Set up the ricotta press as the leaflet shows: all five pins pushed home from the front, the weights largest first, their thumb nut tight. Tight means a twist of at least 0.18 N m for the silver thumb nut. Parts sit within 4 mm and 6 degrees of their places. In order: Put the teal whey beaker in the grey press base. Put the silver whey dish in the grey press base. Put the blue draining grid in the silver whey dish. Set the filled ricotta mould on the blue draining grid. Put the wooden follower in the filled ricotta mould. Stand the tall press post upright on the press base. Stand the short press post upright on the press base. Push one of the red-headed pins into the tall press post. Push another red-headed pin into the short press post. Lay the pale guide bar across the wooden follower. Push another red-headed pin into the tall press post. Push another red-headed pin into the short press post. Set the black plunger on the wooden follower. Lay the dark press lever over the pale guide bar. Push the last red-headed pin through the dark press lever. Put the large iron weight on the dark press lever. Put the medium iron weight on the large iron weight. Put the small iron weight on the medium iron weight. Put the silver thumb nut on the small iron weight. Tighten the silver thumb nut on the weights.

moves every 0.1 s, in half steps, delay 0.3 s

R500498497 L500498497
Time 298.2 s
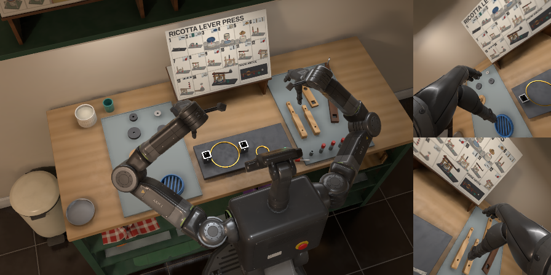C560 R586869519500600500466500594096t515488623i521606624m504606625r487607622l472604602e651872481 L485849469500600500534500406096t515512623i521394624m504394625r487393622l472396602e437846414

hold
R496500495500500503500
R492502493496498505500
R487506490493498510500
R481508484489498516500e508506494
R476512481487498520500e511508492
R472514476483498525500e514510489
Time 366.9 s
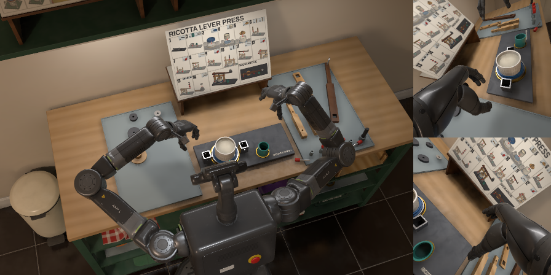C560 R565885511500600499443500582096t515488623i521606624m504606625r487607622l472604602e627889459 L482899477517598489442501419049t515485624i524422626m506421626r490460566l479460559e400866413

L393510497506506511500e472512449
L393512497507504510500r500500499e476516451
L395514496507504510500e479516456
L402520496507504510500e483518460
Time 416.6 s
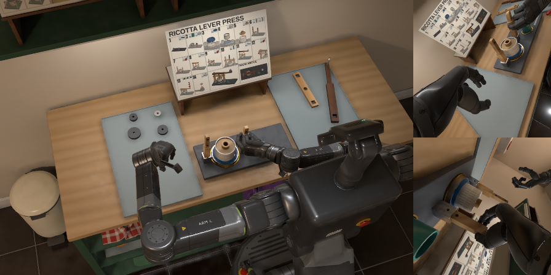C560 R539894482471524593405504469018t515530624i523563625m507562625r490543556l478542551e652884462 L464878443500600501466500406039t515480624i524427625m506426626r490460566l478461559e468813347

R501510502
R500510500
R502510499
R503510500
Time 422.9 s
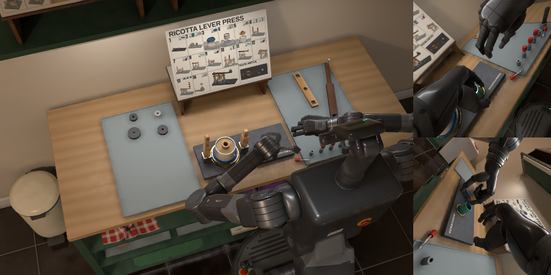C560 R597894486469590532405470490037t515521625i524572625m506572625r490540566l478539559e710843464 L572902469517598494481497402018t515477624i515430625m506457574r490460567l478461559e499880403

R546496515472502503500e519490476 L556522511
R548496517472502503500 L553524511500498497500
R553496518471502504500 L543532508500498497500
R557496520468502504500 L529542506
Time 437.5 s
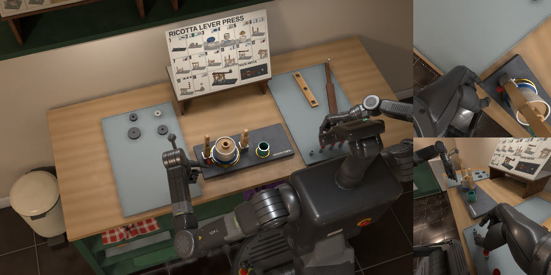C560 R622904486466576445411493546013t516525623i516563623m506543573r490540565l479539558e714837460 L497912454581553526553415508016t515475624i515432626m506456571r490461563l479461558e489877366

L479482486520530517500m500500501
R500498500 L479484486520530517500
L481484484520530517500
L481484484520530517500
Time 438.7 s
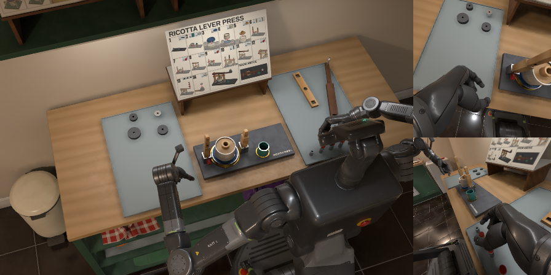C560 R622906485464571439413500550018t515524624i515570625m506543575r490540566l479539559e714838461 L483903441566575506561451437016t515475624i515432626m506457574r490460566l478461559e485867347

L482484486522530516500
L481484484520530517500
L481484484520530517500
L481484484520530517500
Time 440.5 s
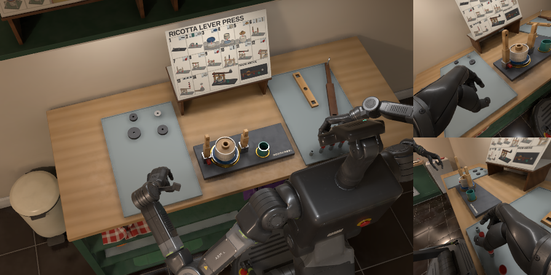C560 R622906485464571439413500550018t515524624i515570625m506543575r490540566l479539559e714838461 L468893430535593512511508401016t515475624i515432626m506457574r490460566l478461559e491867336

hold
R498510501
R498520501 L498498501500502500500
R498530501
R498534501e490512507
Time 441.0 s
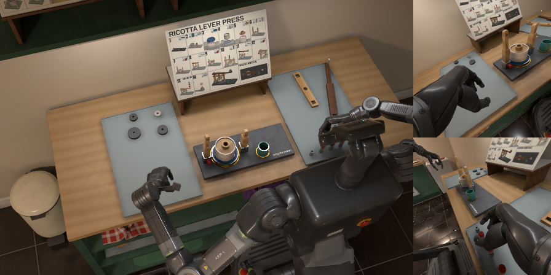C560 R623906485464571439413500550018t515524624i515570625m506543575r490540566l479539559e714838461 L468893430535593512511508401016t515475624i515432626m506457574r490460566l478461559e491867336

R500530500 L501500502
R501522502
R500512500
hold
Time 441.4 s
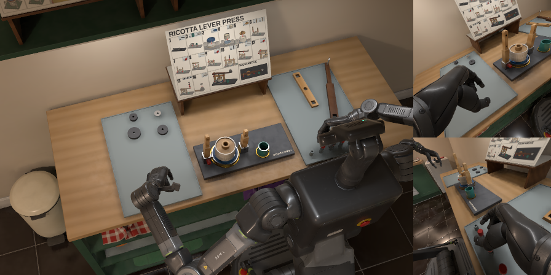C560 R622911485464570439413500550018t515524624i515570625m506543575r490540566l479539559e712841462 L468893430535593511511508401016t515475624i515432626m506457574r490460566l478461559e491867336

hold
hold
Rt500505500i500495500
hold
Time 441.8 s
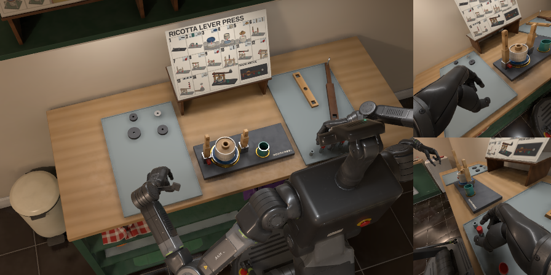C560 R622915485464571439413500550018t515524624i515570625m506543575r490540566l479539559e711842462 L468893430535593511511508401016t515475624i515432626m506457574r490460566l478461559e491867336

Ri500495500
Rt500504500i500495500
R501500502i500495500
Rt500503500i500494500
Rt500503500i500494500
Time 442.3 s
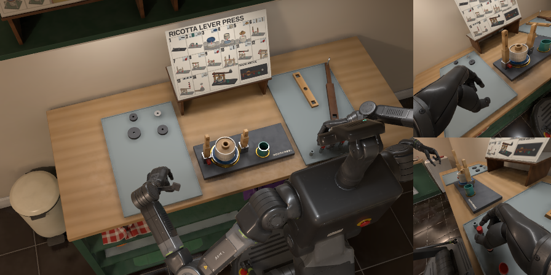C560 R622915485464571439413500550011t515528624i516565626m506543575r490540566l479539559e711842462 L468893430535593511511508401016t515475624i515432626m506457574r490460566l478461559e491867336

Rt500504500i501494500
Rt500504499i501494498m500500499
Rt501514495i502486494m500500497r500500498l500500498
Rt502523491i504478489r500500497
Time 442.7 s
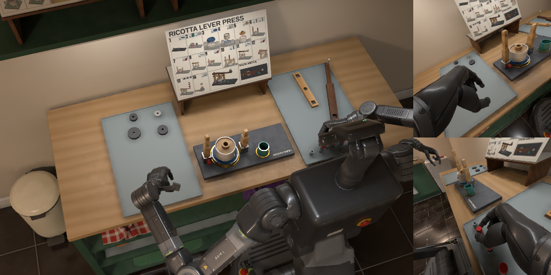C560 R622915485464571439413500550006t515531624i515560626m506543575r490540566l479539559e711842462 L468893430535593511511508401016t515475624i515432626m506457574r490460566l478461559e491867336

Rt503525490i505477489m500500497r500500497l501500497
R500494500i505476489m500500497r500500497
R498484501m500500497r500500497l501501498
R500468503m500500497r500500497l500500498
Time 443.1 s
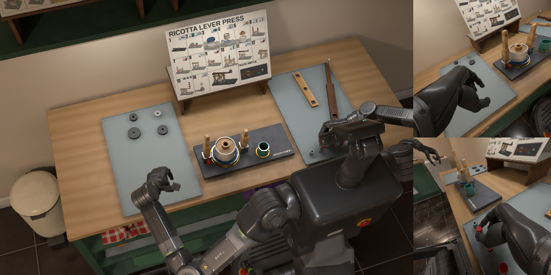C560 R622915485464571439413500550003t515532624i516558625m506544572r490540564l479539558e711842462 L468893430535593511511508401016t515475624i515432626m506457574r490460566l478461559e491867336

R501450502m500500497r500500497l500500498
R500436500502500499500
R494428499503498498500m500500497r500501497l500501498
R484432495508494497500
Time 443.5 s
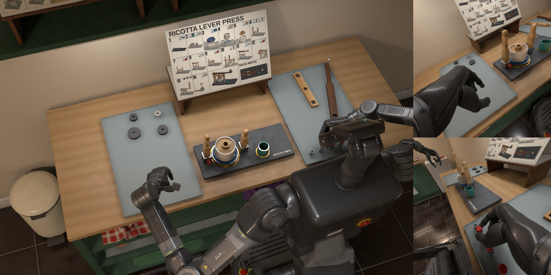C560 R622911485464571439413500550003t515533624i516558625m506544568r490540560l479540555e712840462 L468893430535593511511508401016t515475624i515432626m506457574r490460566l478461559e491867336

R469444488514490495500m500500497l500501498
R454464482522486493500
R443486477528484491500m500501498r499501499l500501499e482496526
R439504475531482492500e472504533
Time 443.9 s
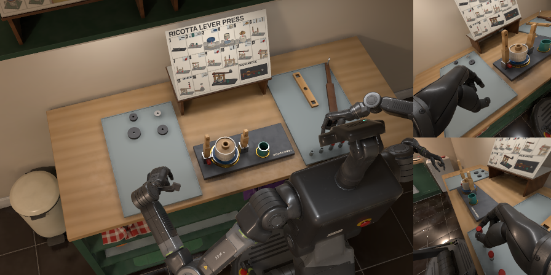C560 R621897484467574441412499548003t515533624i516558625m507544565r490541557l479541552e715834460 L468893430535593511511508401016t515475624i515432626m506457574r490460566l478461559e491867336

R437512475533480491500e465504541
R439514475534480489500e461508541
R442516476534480489500
R445516476536480491500
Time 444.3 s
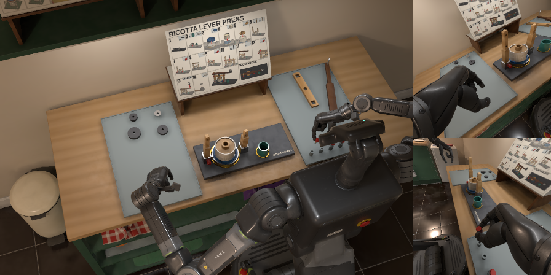C560 R610896480478586454407496537003t515533624i516558625m507545563r490542556l478542551e712833465 L468893430535593511511508401016t515475624i515432626m506457574r490460566l478461559e491867336

R447516475536480491500
R445516476536480491500
R446516478534480489500
R447516475534480489500
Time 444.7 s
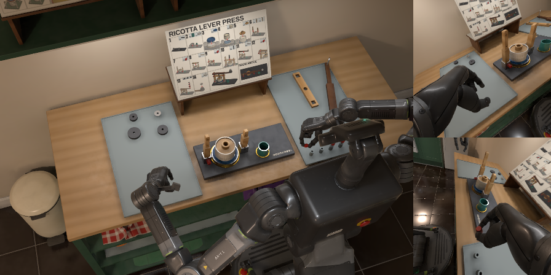C560 R600899476489595471403496524003t515533624i516558625m507545563r490542556l478542551e703836473 L468893430535593511511508401016t515475624i515432626m506457574r490460566l478461559e491867336

R448516477536480491500
R447516475536480491500
R448516477536480491500
R449516475536482491500
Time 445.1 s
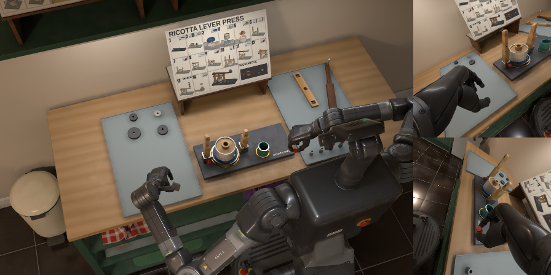C560 R588903471499600496400499508003t515533624i516558625m507545563r490542556l478542551e691841480 L468893430535593511511508401016t515475624i515432626m506457574r490460566l478461559e491867336

R449518475534482489500e410526520
R449520475534480489500
R448518477534480489500
R448520474533480491500
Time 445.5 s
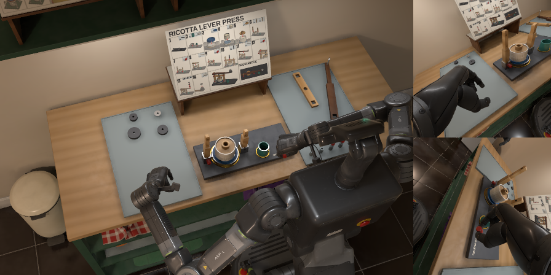C560 R577907467504598521400506494003t515533624i516558625m507545563r490542556l478542551e675849485 L468893430535593511511508401016t515475624i515432626m506457574r490460566l478461559e491867336

R445520473534480492500
R447522472536480491500
R445520473534480489500
R443520477534480489500e400508482
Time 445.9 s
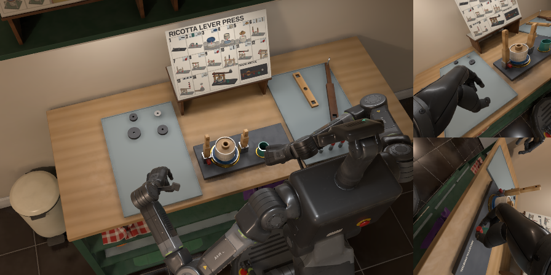C560 R566911462507589544403515483003t515533624i516558625m507545563r490542556l478542551e656853487 L468893430535593511511508401016t515475624i515432626m506457574r490460566l478461559e491867336

R442520486533480491500e407504479
R447518499527484493500e424500482
R456514518521488494500
R469508528513492498500
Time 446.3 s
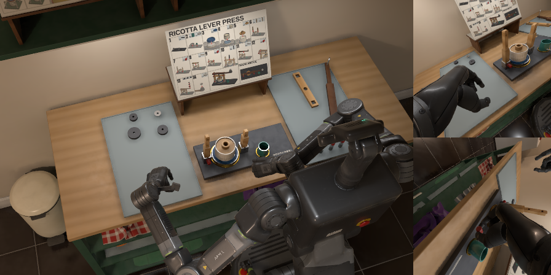C560 R554914458505575565407527475003t515533624i516558625m507545563r490542556l478542551e636857484 L468893430535593511511508401016t515475624i515432626m506457574r490460566l478461559e491867336

R483504528
R494500519
hold
hold
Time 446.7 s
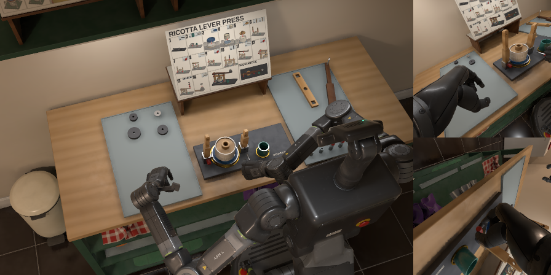C560 R546917461502566575410534472003t515533624i516558625m507545563r490542556l478542551e625857481 L468893430536593511511508401016t515475624i515432626m506457574r490460566l478461559e491867336

hold
hold
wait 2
R503498500t504524491i505477490r500501500
hold
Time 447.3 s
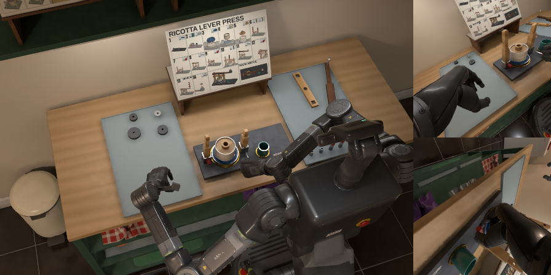C560 R545917463501566575410534472003t515533624i516558625m507545563r490542556l478542551e625856482 L468893430535593511511508401016t515475624i515432626m506457574r490460566l478461559e491867336

hold
hold
hold
R499498506499502498500
R497498510
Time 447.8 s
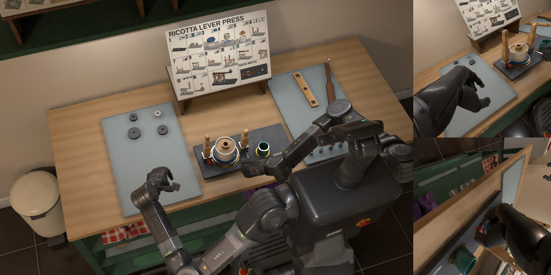C560 R545917463501566575410534472003t516533624i516558625m507545563r490543556l478542551e625856482 L468893430535593511511508401016t515475624i515432626m506457574r490460566l478461559e491867336

R496498511497502500500
R496498511
R497498512
R497498512500502500500
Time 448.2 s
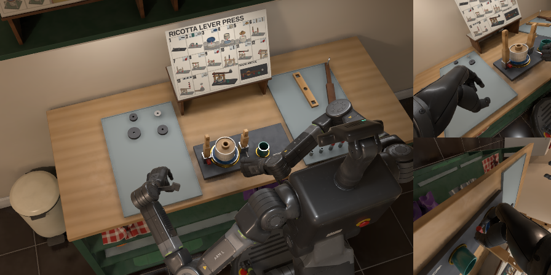C560 R545917464503566575410535473003t516533624i516558625m507545563r490543556l478542551e625856482 L468893430535593511511508401016t515475624i515432626m506457574r490460566l478461559e491867336

R498498511
R498498511
R500500513
R498500514
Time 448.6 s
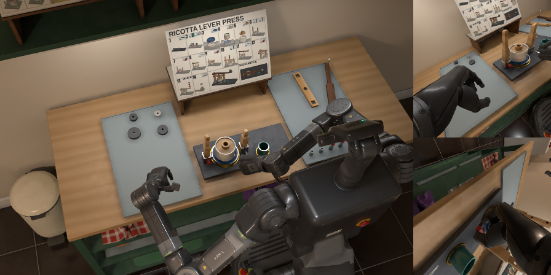C560 R544917466503567574410534473003t516533624i516558625m507545563r490543556l478542551e625855482 L468893430535593511511508401016t515475624i515432626m506457574r490460566l478461559e491867336

R498498514
R498498511
R498498511
R500498513
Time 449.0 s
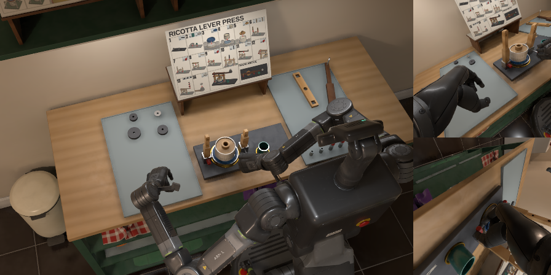C560 R543917468504567574410534473003t516533624i516558625m507545563r490543556l478542551e625855482 L468893430535593511511508401016t515475624i515432626m506457574r490460566l478461559e491867336

R498498514
R498500514
R497498512
R498498511
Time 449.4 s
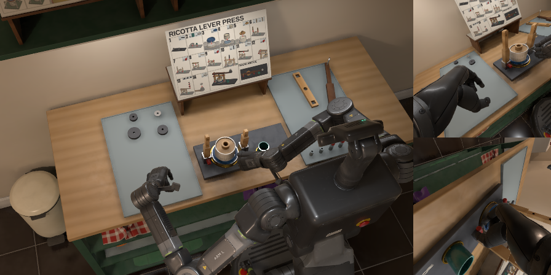C560 R543917470504567574410534473003t516533624i516558625m507545563r490543556l478542551e626854483 L468893430535593511511508401016t515475624i515432626m506457574r490460566l478461559e491867336

R498498511
R500498513
R498498514
R498500511e497490502
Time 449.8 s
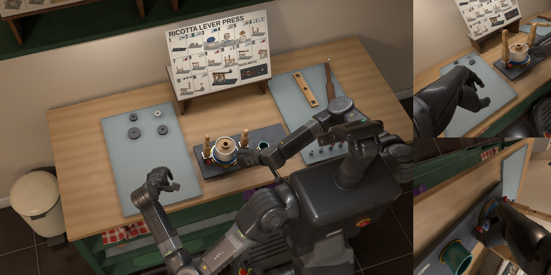C560 R542917473504567574410534473003t516533624i516558625m507545563r490543556l478542551e626854483 L468893430535593511511508401016t515475624i515432626m506457574r490460566l478461559e491867336

R498500511
hold
hold
R501498502
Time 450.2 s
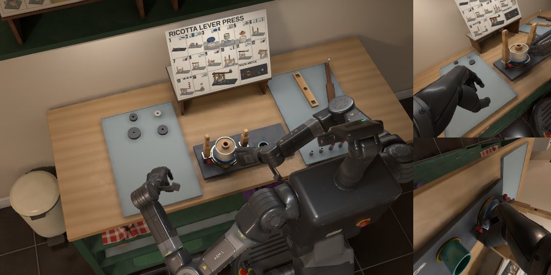C560 R541917475504567574410534473003t516533624i516558625m507545563r490543556l478542551e626853484 L468893430535593511511508401016t515475624i515432626m506457574r490460566l478461559e491867336

hold
Rt502524490
hold
hold
Rt501512496i502487495 L503492500503504500500
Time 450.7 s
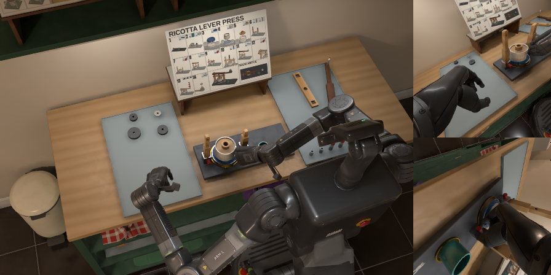C560 R541917476504567574410534473003t516533624i516558625m507545563r490543556l478542551e626852484 L468893430535593511511508401016t515475624i515432626m506457574r490460566l478461559e491867336

Rt501500500i500499500 L503486500504510502500
Rt500499500i500501500 L501478502507518502500
Rt500499500i500502500 L501470502510524503500
Rt500499500i500502500 L501464502512530503500
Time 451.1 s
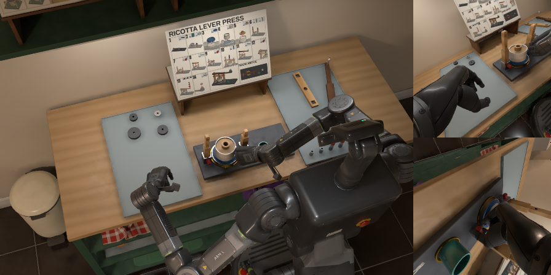C560 R541917476504567574410534473004t516533624i516558625m507545563r490543556l478542551e626852484 L468892430536593512509509401016t515475624i515432626m506457574r490460566l478461559e491867336

R503498500t500498500i499502500 L504462502512532503500
R504496492t500491500i499510500m500498503r500499502l501498502 L504462502512532503500
R506490481t499487500i499518499m500498505r500498506l501498503 L503466500510530503500
R509480466t500486500i500517499m500499508l500498505 L503474500508524501500
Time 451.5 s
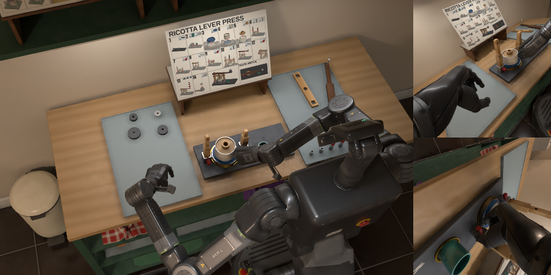C560 R541917476504567574410534473007t516530624i516561626m507545563r490543556l478542551e626852484 L468887430535593512491516402016t515475624i515432626m506457574r490460566l478461559e489866339

R513466458498500497500t500492500i500509500l500499504 L503482500506516501500
R519444466494500492500m500501505r500500502 L503490500
R526426485490500490500m500500503r500500502l501500502
R534416519486500485500r500500502
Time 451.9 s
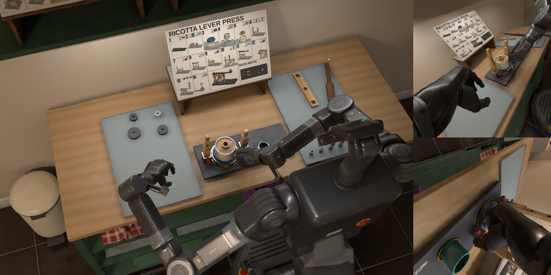C560 R542914472504567574410534473029t515517624i515578625m507543570r490541562l478539555e625852484 L468881430536593512473522406016t515475624i515432626m506457574r490460566l478461559e485863342

R542414546482500483500r500500502l500500502e539428536
R545424571480498487500r500500502l500500502e558430534
R549440586478498491500
R553462595479498496500m500500501
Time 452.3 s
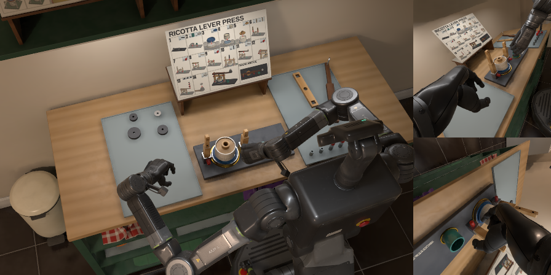C560 R547900471509572569413540470031t515515624i515579625m507543574r490541564l479539558e627845487 L468880430536592512471523407016t515475624i515432626m506457574r490460566l478461559e484863343

R557478600480496500500
R560490600484496505500
R564494602484496509500
R570498598487498512500
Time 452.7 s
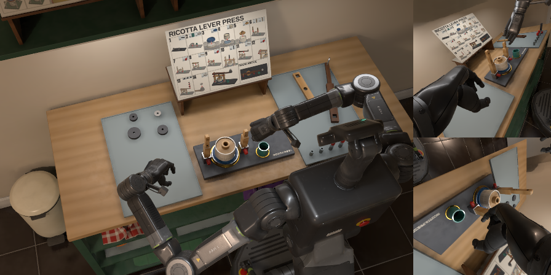C560 R557890487512580558416540463031t515515624i515579625m507543574r490541566l478539560e642834493 L468880430536593512471523407016t515475624i515432626m506457574r490460566l478461559e484863343

R573498595491498514500
R577504590495498516500
R577506590497500520500
R577514587500502520500e569508476
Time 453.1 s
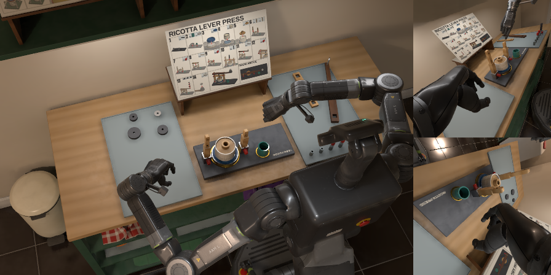C560 R570889507505587550415530457031t515515624i515579625m507543574r490541566l478539560e661832493 L468880430536592512471523407016t515475624i515432626m506457574r490460566l478461559e484863343

R574520587503502518500
R574528587505502516500
R573534585508504517500
R573538585508504517500
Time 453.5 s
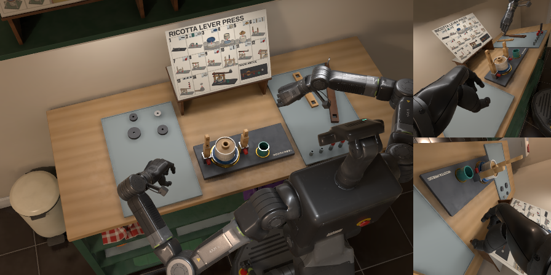C560 R582891523495588548412519457031t515515624i515579625m507543574r490541566l478539560e677834489 L468880430536593512471523407016t515475624i515432626m506457574r490460566l478461559e484863343

R570540585509504516500
R569544583511506514500
R564546579511506514500
R560548575511506514500
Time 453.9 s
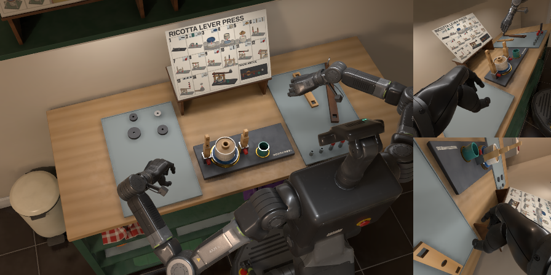C560 R596897540486585551409510459031t515515624i515579625m507543574r490541566l478539560e685839484 L468880430536592512471523407016t515475624i515432626m506457574r490460566l478461559e484863343

R552550563510504513500
R538554544508502507500
R522552526505502504500e471528501
R508540511
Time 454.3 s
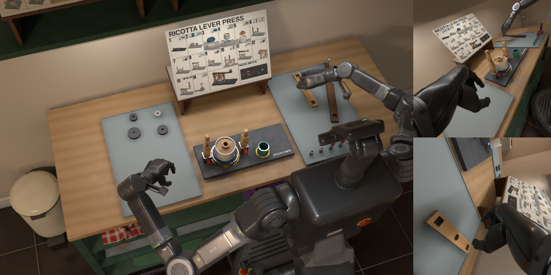C560 R610908559479579558407502464031t515515624i515579625m507543574r490541566l478539560e685848481 L469880430536593512471523407016t515475624i515432626m506457574r490460566l478461559e484863343

R505526504
R502512499
hold
hold
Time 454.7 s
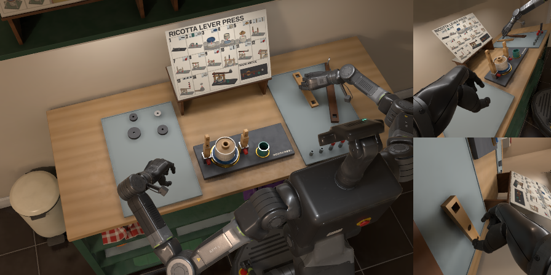C560 R614917564477577560406500465031t515515624i515579625m507543574r490541566l478539560e679854481 L468880430536593512471523407016t515475624i515432626m506457574r490460566l478461559e484863343

hold
hold
hold
L504496499
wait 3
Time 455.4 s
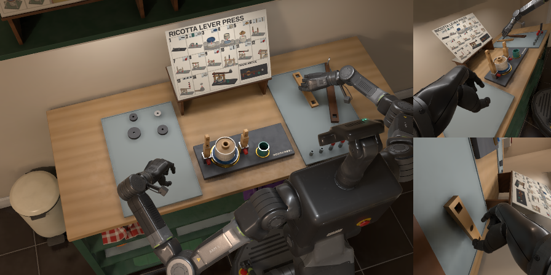C560 R614918564478577560406500465031t515515624i515579625m507543574r490541566l478539560e678855481 L468880430536593512471523407016t515475624i515432626m506457574r490460566l478461559e484863343

R502508499
R502516499
R502526499
R502528499
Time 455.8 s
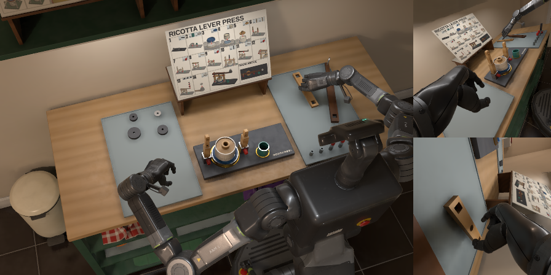C560 R614918564478577560406500465031t515515624i515579625m507543574r490541566l478539560e678855481 L469880430536593512471523407016t515475624i515432626m506457574r490460566l478461559e484863343

R502528499
R502520499
hold
R500502500
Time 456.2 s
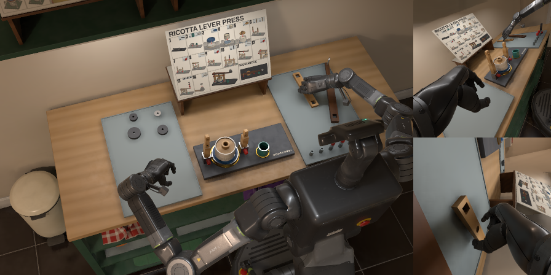C560 R614924564477577560406500465031t515515624i515579625m507543574r490541566l478539560e676858480 L469880430536593512471523407016t515475624i515432626m506457574r490460566l478461559e484863343

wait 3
Rt500505500i500495500
hold
Rt500505500i500495500
Rt500504500i500495500
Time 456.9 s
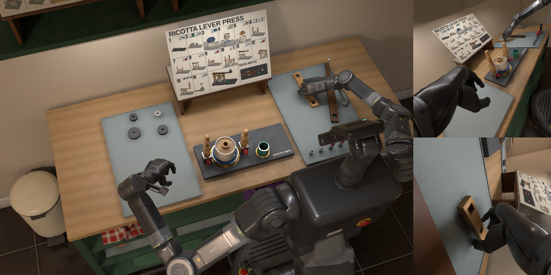C560 R614926564478577560406500465031t515515624i515579625m507543574r490541566l478539560e674859480 L469880430536593512471523407016t515475624i515432626m506457574r490460566l478461559e484863343

Ri500495500
Rt500503500i500495500
Rt500504500i500494500
Rt500504500i500494500
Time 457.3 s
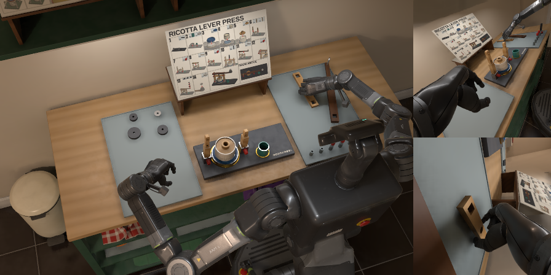C560 R614926564478577560406500465023t515520624i515573625m507543574r490541566l478539560e674859480 L469880430536593512471523407016t515475624i515432626m506457574r490460566l478461559e484863343

Rt500499500i500498500
Rt501511498i502488497m500500498r500500499l500500499
Rt502523494i504477492m500500497r500500497l501500497
Rt503532489i505470487m500500497
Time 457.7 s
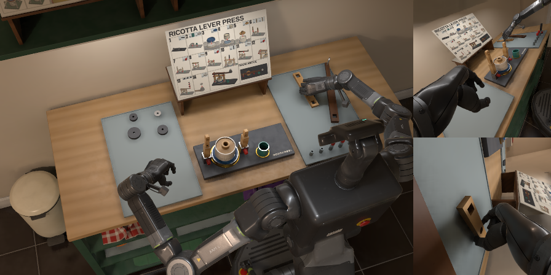C560 R614925564478577560406500465018t515523624i515568626m507543574r490541566l478539560e674859480 L469880430536593512471523407016t515475624i515432626m506457574r490460566l478461559e484863343

R503494500i505471488m500500497r500500497l501501497
R502486499t503531489i504470488m500500497r500500497l501501497
R499468496t504531489m500500497
R493446488501496502500t503524493i504477492m500500497r500500497l500500498
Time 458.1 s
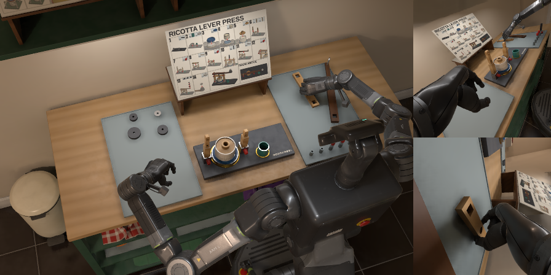C560 R614925564478577560406500465016t515524624i516566625m507543572r490541563l479539557e674859480 L469880430536593512471523407016t515475624i515432626m506457574r490460566l478461559e484863343

R484432475501490502500t502515497i503484496m500500497l500500498e541464502
R471428457498482501500t501514497i502485496m500500497r500501497l500500498
R459432441498476501500i502485496m500500497l500501498
R449440428500472500500r500501498
